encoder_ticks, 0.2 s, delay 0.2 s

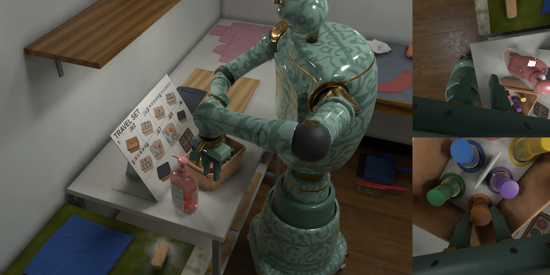R joints 53 22 -69 115 103 -135 -141, 362 -59 852, 0 1 -100, 100 2 0, 32. L joints 133 55 -126 115 -101 93 -117, 433 277 1036, -1 0 -100, 62 -78 -1, 28. Torso joints 320. Base. Camera 556 1162 1898, -10 -77 -63, -99 14 -2
2646,2295,1267,3356,3216,509,438,32,3566,2669,615,3358,897,3102,719,28,320,0,0,2048

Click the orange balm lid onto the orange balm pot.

2597,2289,1279,3329,3140,538,380,0,3565,2668,615,3356,897,3101,718,28,320,0,0,2048
